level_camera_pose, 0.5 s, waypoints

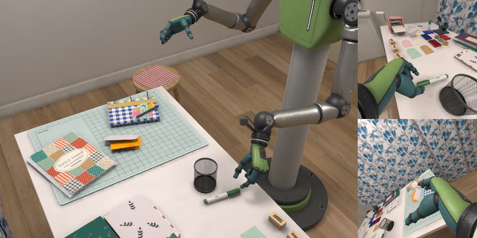R -17 787 1511, 1 28 -96, -100 2 -1, 96, tips 15 -12 123, 21 106 124, 4 106 125, -13 107 122, -28 104 102. L 199 1033 932, -59 78 -22, -35 0 94, 20, tips 15 -22 125, 15 -71 126, 7 -43 75, -10 -40 66, -22 -39 60. Camera 1092, -1 63 78, 100 1 0
R496697628501528404400502499096t500500500i500500500m500500500r500500500l500500500 L550758483441578478465500594020t500500500i500500500m500500500r500500500l500500500

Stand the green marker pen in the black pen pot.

L546770481441577477464500593020r500500499l501499499
